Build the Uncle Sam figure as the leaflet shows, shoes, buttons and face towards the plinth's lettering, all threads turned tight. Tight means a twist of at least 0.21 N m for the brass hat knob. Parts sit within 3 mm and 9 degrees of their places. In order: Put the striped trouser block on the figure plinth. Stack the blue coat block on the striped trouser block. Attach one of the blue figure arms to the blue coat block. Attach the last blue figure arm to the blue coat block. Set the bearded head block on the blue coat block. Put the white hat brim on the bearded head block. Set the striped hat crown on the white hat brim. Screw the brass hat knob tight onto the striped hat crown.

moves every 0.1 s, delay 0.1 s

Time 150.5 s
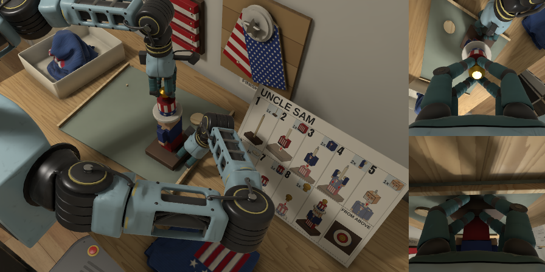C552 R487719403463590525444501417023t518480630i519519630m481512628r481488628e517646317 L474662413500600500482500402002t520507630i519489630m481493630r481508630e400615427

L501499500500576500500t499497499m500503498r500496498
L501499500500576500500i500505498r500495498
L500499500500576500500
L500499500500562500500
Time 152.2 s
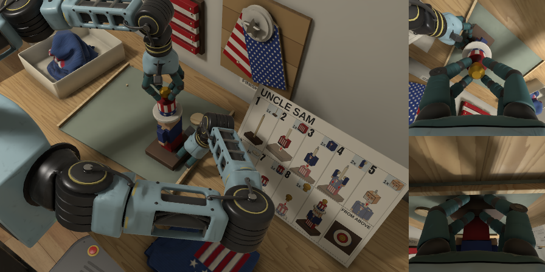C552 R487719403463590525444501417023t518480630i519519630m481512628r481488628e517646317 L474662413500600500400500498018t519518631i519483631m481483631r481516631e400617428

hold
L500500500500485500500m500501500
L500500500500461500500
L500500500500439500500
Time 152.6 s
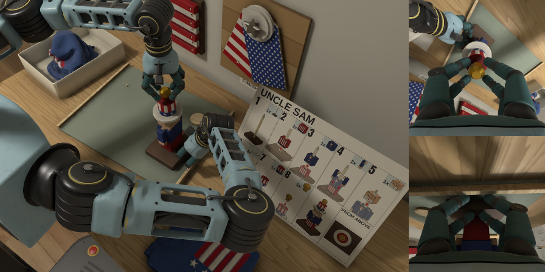C552 R487719403463590525444501417023t518480630i519519630m481512628r481488628e517646317 L474662413500600500400500492020t519518631i519482631m481482631r481519631e400617428

L500500500500426500500
L501500500500421500500
L501500500500419500500
L500500500500418500500
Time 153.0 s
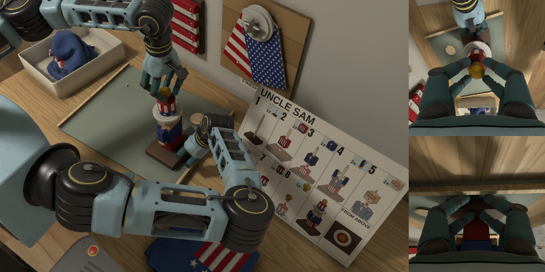C552 R487719403463590525444501417023t518480630i519519630m481512628r481488628e517646317 L474662413500600500434500425020t519518631i519482631m481482631r481519631e400616428

L500500499500418500500
L500500499500418500500e499491498
L500500500500418500500
L500500500500418500500
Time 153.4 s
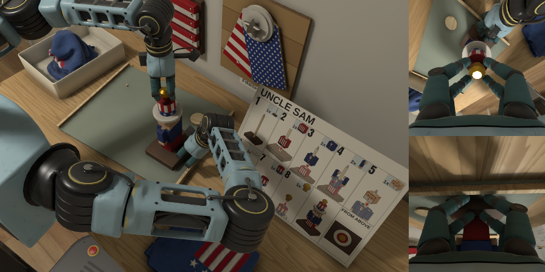C552 R487719403463590525444501417023t518480630i519519630m481512628r481488628e517646317 L474662413500600500517500401020t519518631i519482631m481482631r481519631e400615427

L500500500500418500500
L500499500500418500500
L500499499500418500500
L500500499500418500500
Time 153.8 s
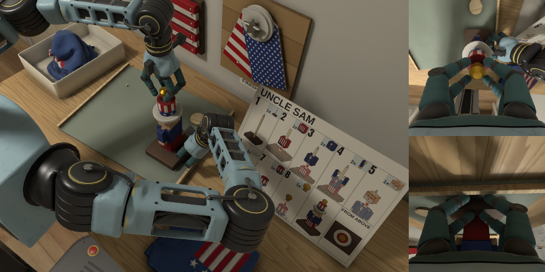C552 R487719403463590525444501417023t518480630i519519630m481512628r481488628e517646317 L474662413500600500587500450020t519518631i519482631m481482631r481519631e399612427

L500500499500418500500
L500500500500418500500
L500500500500418500500
L500500500500418500500
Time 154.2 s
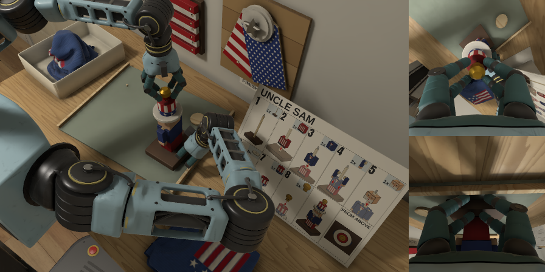C552 R487719403463590525444501417023t518480630i519519630m481512628r481488628e517646317 L474662413500600500593500536020t519518631i519482631m481482631r481519631e399610426

L500500500500418500500
L501500500500418500500
L501500500500418500500
L500500500500418500500
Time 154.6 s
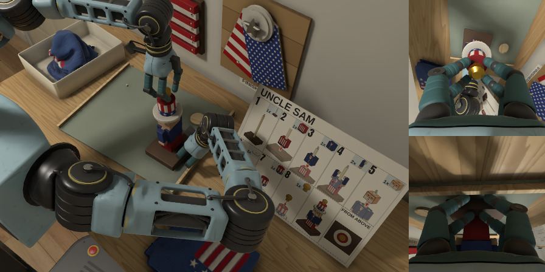C552 R487719403463590525444501417023t518480630i519519630m481512628r481488628e517646317 L474662413500600500532500595020t519518631i519482631m481482631r481519631e399607425

L500500499500418500500e500488492
L500500499500418500500
L500500500500418500500
L500500500500433500500
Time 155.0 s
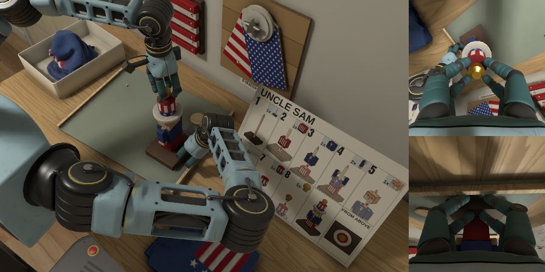C552 R487719403463590525444501417023t518480630i519519630m481512628r481488628e517646317 L474662413500600501447500585020t519518631i519482631m481482631r481519631e399604423

L500500500500457500500
hold
hold
hold
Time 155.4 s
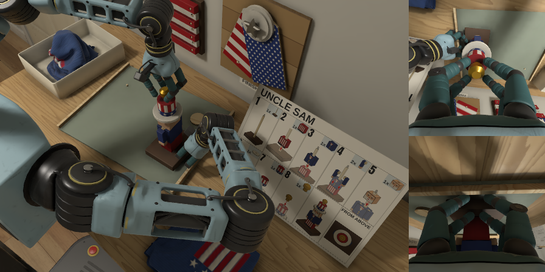C552 R487719403463590525444501417023t518480630i519519630m481512628r481488628e517646317 L474662413500600500414500550020t519518631i519482631m481482631r481519631e399602421

hold
Lt500499500r500499500
Lt500495500i500504500m500504500r500495500
L500501500
Lt500495500i500504500m500504500
L501501500500503500500t500495500i500504500m500504500r500495500
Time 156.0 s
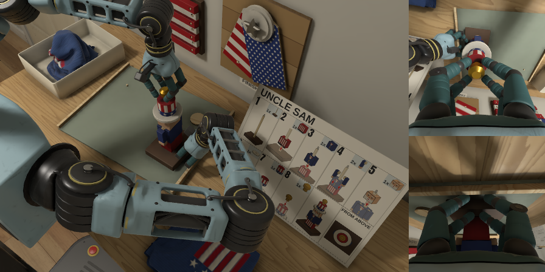C552 R487719403463590525444501417023t518480630i519519630m481512628r481488628e517646317 L474662413500600500413500550014t519515631i519484631m481484631r481515631e399602421

L501500500500522500500i500504500m500504500
L500500500500545500500i500502500m500504500r500496500
L500500500500563500500t500493496i500511495m500511495r500490495
L500500500500571500500t500487493i500521489m500519490r500480489
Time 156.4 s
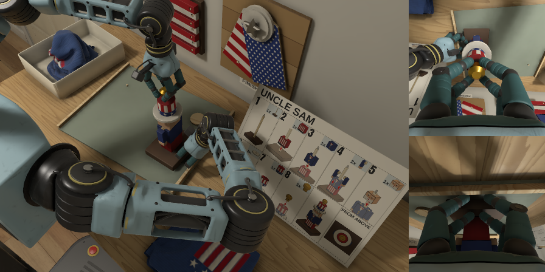C552 R487719403463590525444501417023t518480630i519519630m481512628r481488628e517646317 L474662413500600500424500565007t519511631i519487631m481488631r481511631e399602422

L500500500500574500500t499483491i500527486m500525486r500475486
L500499500500575500500r500477487
L500499500500576500500t499486493
L500499500500576501500t499488494i500522488m500520489r500481489
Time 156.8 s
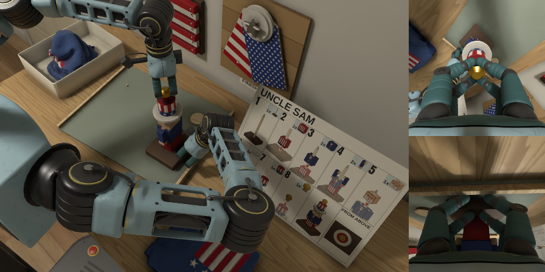C552 R487719403463589525444501417023t518480630i519519630m481512628r481488628e517646317 L474662413500600500491500600000t520506629i519491629m481494629r481506629e399606424

L500499500500576501500t499489495i500520489m500518490r500482490
L500499500500576500500t499490496i500518491m500516492r500484492
L499499501500576500500t499491496i500517492m500515492r500486493
L499499501500576500500t499492496i500515492m500513493r500487493
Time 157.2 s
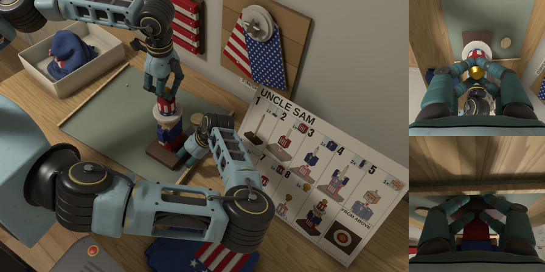C552 R487719403463590525444501417023t518480630i519519630m481512628r481488628e517646317 L474662413500600500567500575000t520506629i519491630m481494629r481506629e399609425

L500499500500576500500t499494497i500513494m500511495r500489495
L500499501500576500500t499495498i500511495m500509496r500491496
L500499501500576500500i500510495m500508496r500492496
L500499501500576500500t499496499i500509496m500507497r500493497
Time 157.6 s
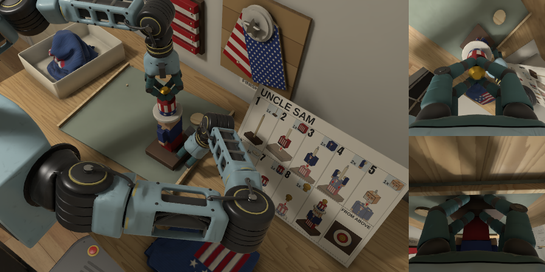C552 R487719403463589525444501417023t518480630i519519630m481512628r481487628e517646317 L474662413500600500600500502000t520506629i519491630m481493629r481507629e399611426

L500499500500576500500m500506497
L500499500500576500500t499497499i500508497r500494498
L500499500500577500500i500506498m500504498r500495498
L500499500500577500500t499498499i500505498m500503499r500497499
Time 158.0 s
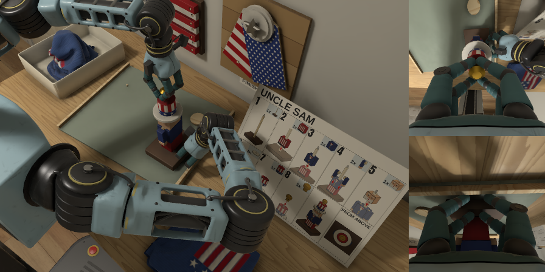C552 R487719403463590525444501417023t518480630i519519630m481512628r481487628e517646317 L474662413500600500570500429000t520506630i519490630m481493630r481507630e400613427

L500499500500576500500t499499499i500504498m500501499r500498499
L500499500500576500500t499500500i500503499
L500499500500576500500i500502499m500500499r500499500
L500499500500576501500t499499499i500504498m500502499r500497499
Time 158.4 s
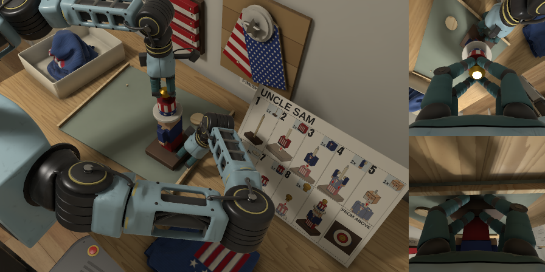C552 R487719403463590525444501417023t518480630i519519630m481512628r481487628e517646317 L474662413500600501495501400001t520507630i519490630m481493630r481508630e400615427

L500499500500576501500t499498499i500505498m500503499r500496498
L500499499500576501500
L500499499500576500500t499496499i500507497m500505498r500494497
L500499499500573500500t499496498i500508496m500506497r500493497
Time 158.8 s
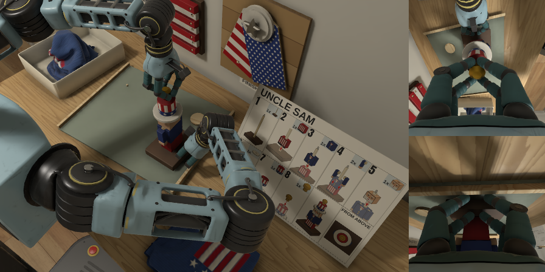C552 R487719403463589525444501417023t518480630i519519630m481512628r481487628e517646317 L474662413500600500424500435001t520507630i519490630m481493630r481508630e400617428

L500499500500554500500
Lt499497499i500507497m500505498r500494498
hold
Lt499499499i500505498m500502499r500496498
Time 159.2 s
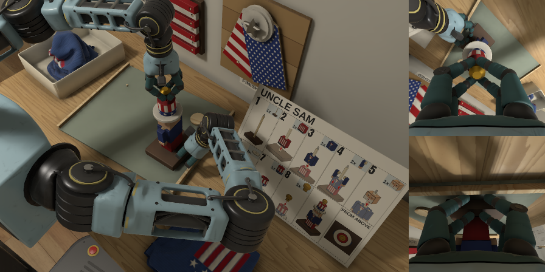C552 R487719403463589525444501417023t518480630i519520630m481512628r481487628e517646317 L474662413500600500400500494000t520507630i519490630m481493629r481508630e400618428

Lr500497498
Lt499499500i500504499m500501500r500498499
Lt499499500i500503499
Lt499502500i500501499m500498500r500501500
Lt499507501i500496500m500493501r500506501
Lt499510501i500493501m500490501r500509501
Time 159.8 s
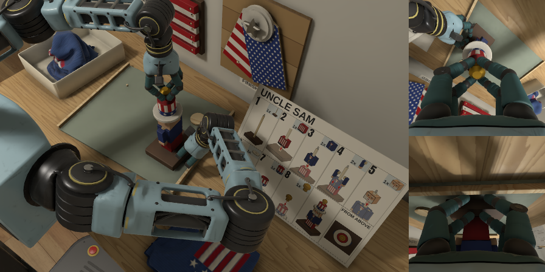C552 R487719403463589525444501417023t518480630i519520630m481512628r481487628e517646317 L474662413500600501400500497002t520507630i519490630m481492630r481509630e400618428

Lt499510501i500493501m500490501r500509501
Li500494501
Li500497500m500497500
L500500499t499500500i500499500r500501500
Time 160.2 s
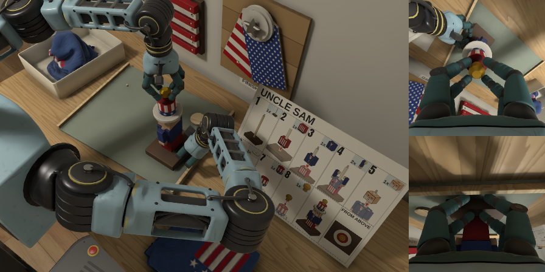C552 R487719403463590525444501417023t518480630i519520630m481512628r481487628e517646317 L474662413500600501400500497019t519518631i519483631m481482631r481517631e400618428

L500500499500496500500
L500500499500476500500t500499500
L500500500500452500500
L500500500500433500500m500501500
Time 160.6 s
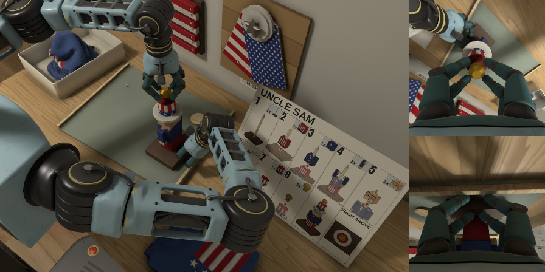C552 R487719403463590525444501417023t518480630i519520630m481512628r481487628e517646317 L474662413500600501401500485020t518518631i519482631m481481631r481518631e400618428

L500500500500424500500e498493499
L500500499500420500500
L500500499500419500500
L500500499500418499500
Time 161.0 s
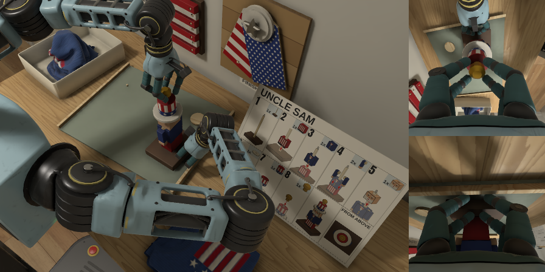C552 R487719403463590525444501417023t518480630i519520630m481512628r481487628e517646317 L474662413500600501442500419020t519518631i519482631m481482631r481518631e400616427

L500500500500418499500
L500500500500418499500
L500500500500418500500
L500500500500418500500
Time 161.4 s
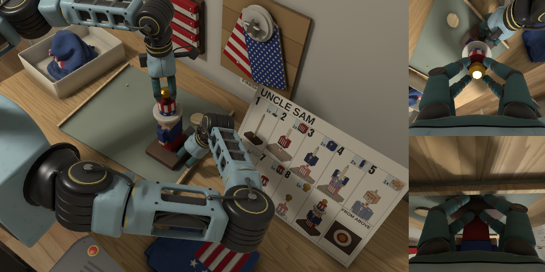C552 R487719403463590525444501417023t518480630i519520630m481512628r481487628e517646317 L474662413500600500526500403020t519518631i519482631m481482631r481518631e400614427

L500500500500418500500
L500500499500419500500
L500500500500419500500
L500500499500418500500
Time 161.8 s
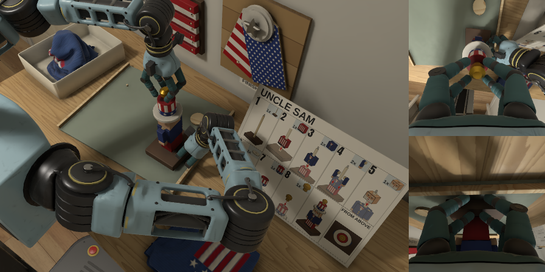C552 R487719403463590525444501417023t518480630i519520630m481512628r481487628e517646317 L474662413500600500591500459020t519518631i519482631m481482631r481518631e399613427

L500500500500418500500
L500500500500418500500
L500500500500418500500e498489496
L501500499500418500500
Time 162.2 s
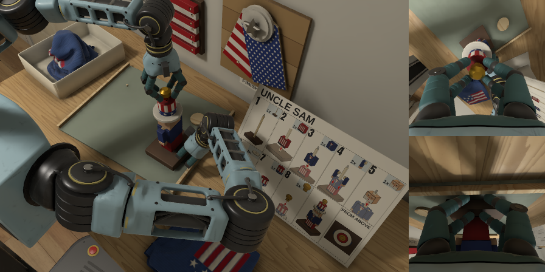C552 R487719403463590525444501417023t518480630i519520630m481512628r481487628e517646317 L474662413500600500590500544020t519518631i519482631m481482631r481518631e399611426

L500500499500418500500
L500500500500418500500
L500499500500418500500
L500500500500418500500
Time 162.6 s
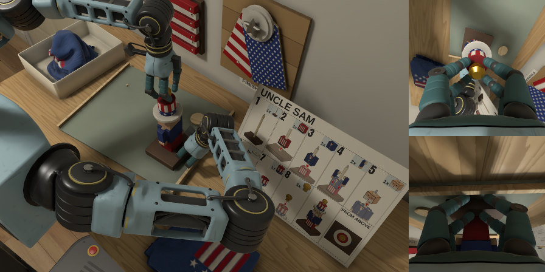C552 R487719403463590525444501417023t518480630i519520630m481512628r481487628e517646317 L474662413500600500523500597020t519518631i519482631m481482631r481518631e399607425

L500500500500418500500
L500500500500418500500
L500500500500422500500
L500500500500443500500
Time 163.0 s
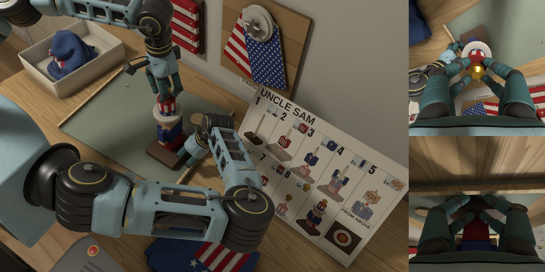C552 R487719403463590525444501417023t518480630i519520630m481512628r481487628e517646317 L474662413500600500439500579020t519518631i519482631m481482631r481518631e399604423

L500499500500467500500
hold
hold
hold
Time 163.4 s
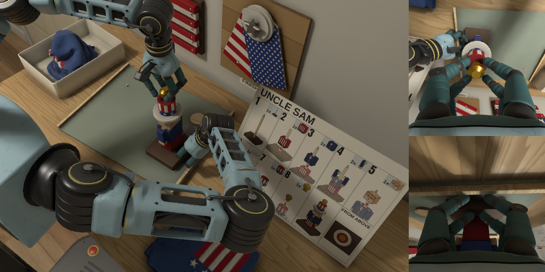C552 R487719403463590525444501417023t518480630i519520630m481512628r481487628e517646317 L474662413500600500414500550020t519518631i519482631m481482631r481518631e399602422

hold
L501501500t500495500i500505500m500504500r500495500
hold
Lt500495500i500505500m500504500r500495500
L500501500500504500500t500495500i500505500m500504500r500495500
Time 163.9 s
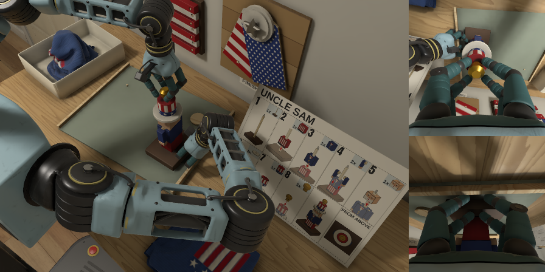C552 R487719403463590525444501417023t518480630i519520630m481512628r481487628e517646317 L474662413500600500413500550014t519514631i519485631m481485631r481515631e399602422

L500501499500523500500t500498500i500501500m500504500r500496500
L500501500500545500500t500496498i500507497m500505498r500494498
L500501500500562500500t500489495i500518491m500515493r500484492
L500500500500571500500t500484492i500527485m500523487r500476486
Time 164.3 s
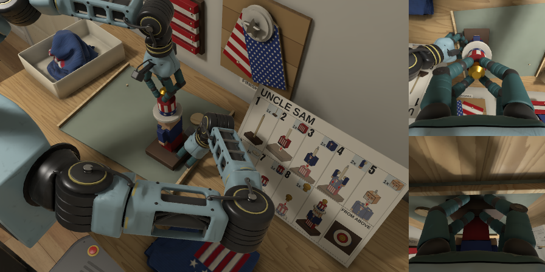C552 R487719403463590525444501417023t518480630i519520630m481512628r481487628e517646317 L474662413500600500424500565008t519511631i519487631m481489631r481511631e399603422

L500499500500574500500t500483491i500528484m500525485r500474484
L500499500500575500500r500476486
L500499501500576500500t499488494i500523487m500521488r500478487
L500498501501576500500t498490495i500521488m500519489r500480488
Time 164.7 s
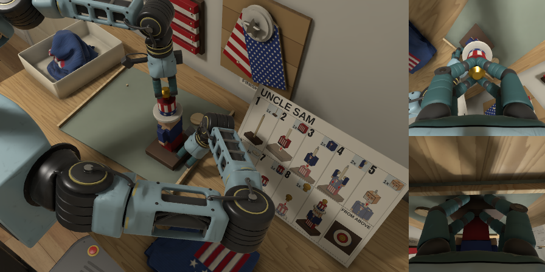C552 R487719403463589525444501417023t518480630i519520630m481512628r481487628e517646317 L474663413500600500492500600000t520504628i519492629m481493629r481507629e399606424

L500498501501576500500t498491496i500520490m500517491r500481490
L500499501501576500500t499492496i500519490m500516491r500482490
L500499500500576500500i500518491m500515492r500484491
L500499500500576500500t499493497i500516492m500514493r500485492
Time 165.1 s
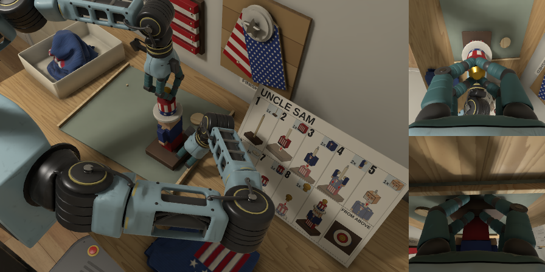C552 R487719403463589526444501417023t518480630i519520630m481512628r481487628e517646317 L474663413500600500559500581000t520504628i519492630m481493629r481507629e399609426

L500499500500576500500t499494498i500515493m500512494r500486494
L500499500500576500500t499495498i500514494m500511495r500487494
L500499500500576500500i500513494r500488494
L500499500500576500500t499496498i500512495m500509496r500489495
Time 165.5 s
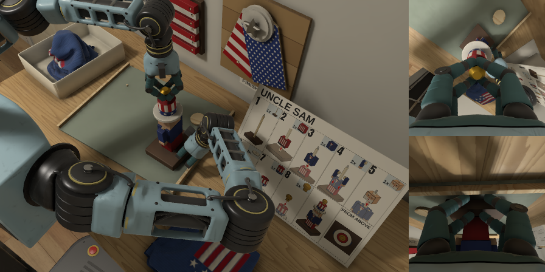C552 R487719403463590525444501417023t518480630i519520630m481512628r481487628e517646317 L474663413500600500600500502000t520505629i519492630m481493629r481507630e399612426

L500499500500576500500t499497499i500510496m500507497r500491496
L500499500500576500500t499498500i500508497m500506498r500493497
L500499500500576500500t499499500m500505498
L500499500500576500500t499499500i500506498m500504499r500494498
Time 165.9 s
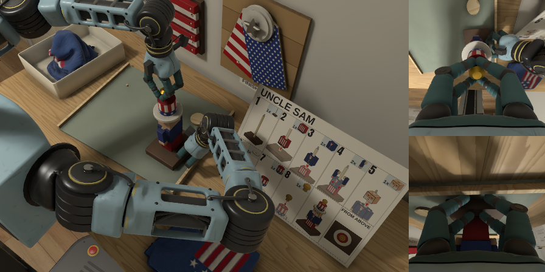C552 R487719403463590525444501417023t518480630i519520630m481512628r481487628e517646317 L474663413500600500570500428000t520505629i519492630m481492630r481508630e400614427

L500499500500576500500t498501500i500505498m500503499r500496499
L500499500500576500500i500504499m500501500r500497499
L500499500500576500500t499502500i500503499r500497499
L500499499500577500500i500502499m500501500r500498499
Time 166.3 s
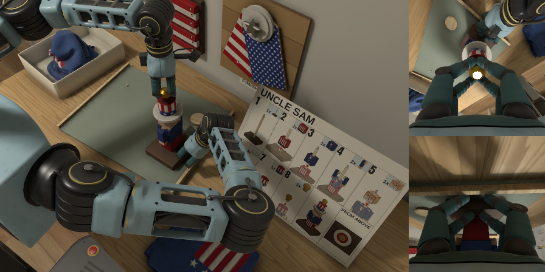C552 R487719403463590525444501417023t518480630i519520630m481513628r481487628e517646317 L474662413500600500495500400000t520506630i519491631m481492630r481509631e400616427

R501506498 L500499499500577500500t499502501m500499500
L500499499500576500500i500501500r500499500
L500499500500576500500r500498500
L499500500500572500500
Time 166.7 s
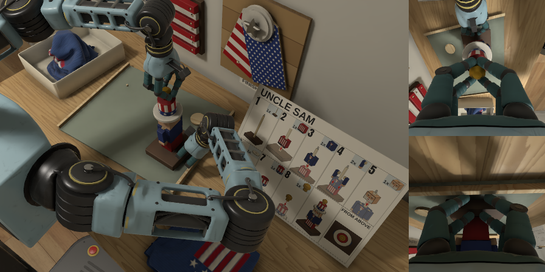C552 R487719403463589525444501417023t518480630i519520630m481513628r481487628e517646317 L474662413500600500423500436000t520507630i519491631m481491630r481509631e400617428

L499500500500554500500r500498499
hold
Li500502499r500499499
hold
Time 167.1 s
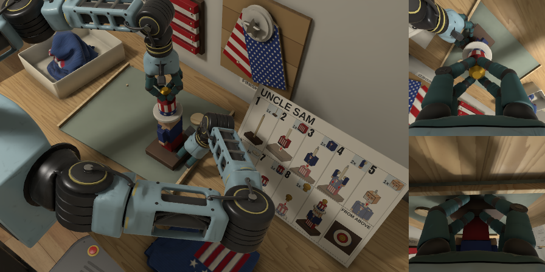C552 R487719403463590525444501417023t518480630i519520630m481513628r481487628e517646317 L474662413500600500400500494002t520508631i519490632m481491630r481509631e400618428

hold
Li500502499r500499500
Lt499501500
Lt499503500i500499499m500498500r500501500
Lt499507501i500495500m500494501r500506500
Lt499509501i500493500m500492501r500508500
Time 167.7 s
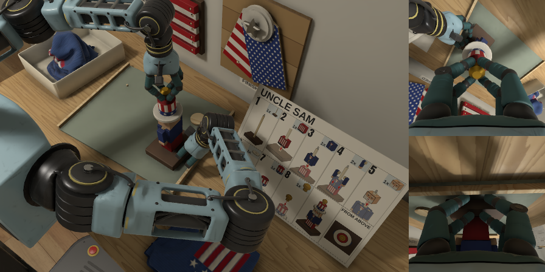C552 R487719403463590525444501417023t518480630i519520630m481513628r481487628e517646317 L474662413500600500400500498003t519509630i519490631m481491630r481509631e400618428

Lt499508500i500493500m500492500r500508500
Li500494500
Lt500502500i500497500
Li500499500m500499500r500501500
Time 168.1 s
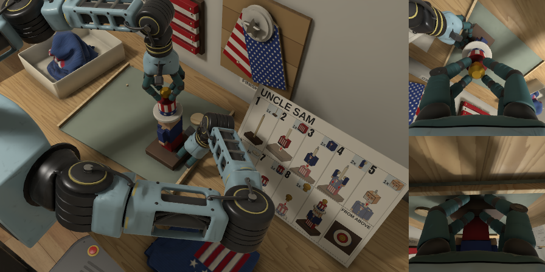C552 R487719403463590525444501417023t518480630i519520630m481513628r481487628e517646317 L474662413500600500400500498019t518518631i519483631m481483631r481517631e400618428

L500500499500496500500
L500500499500476500500
L500500499500452500500
L500500500500433500500
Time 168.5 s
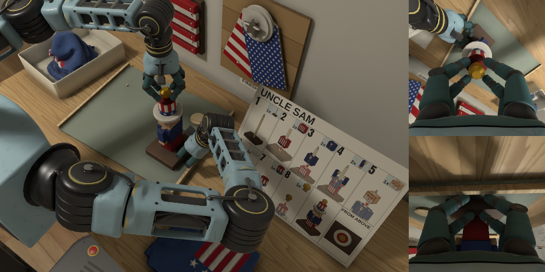C552 R487719403463590525444501417023t518480630i519520630m481513628r481487628e517646317 L474662413500600500401500486021t518519631i519481631m481481631r481518631e400618428

L500500500500423500500e501493498
L500500500500420500500
L500500500500419500500
L500499500500418500500
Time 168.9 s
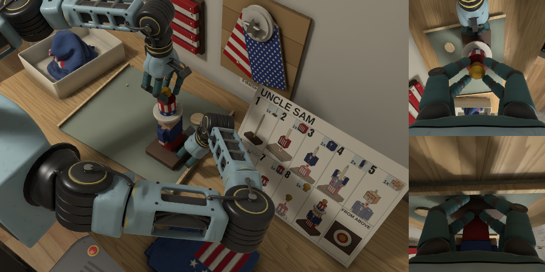C552 R487719403463590525444501417023t518480630i519520630m481513628r481487628e517646317 L474662413500600500442500419021t518519631i519481631m481482631r481518631e400616427

L500500500500418500500
L500500500500418500500
L500500499500418499500
L500500499500418499500
